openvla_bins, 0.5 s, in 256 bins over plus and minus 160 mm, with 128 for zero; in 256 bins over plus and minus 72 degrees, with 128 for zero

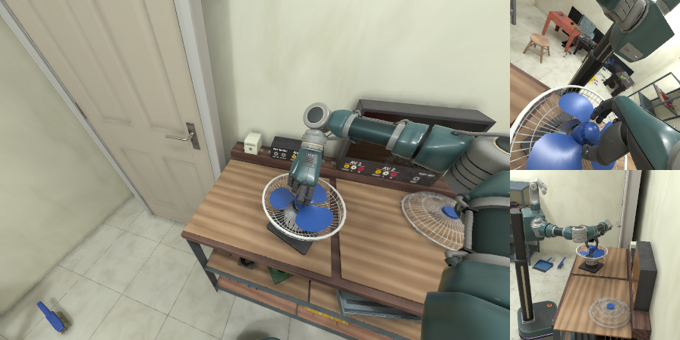R 151 73 519, -1 74 67, -36 62 -69, 46, tips 15 16 125, 24 77 125, 7 78 126, -10 40 66, -21 39 59. Base. Camera 594, 0 -74 -67

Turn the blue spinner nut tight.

129 128 128 128 68 73 93 128 133 128 128 124 128 128 123 128 128 128 128 128 128 128 128 128 128
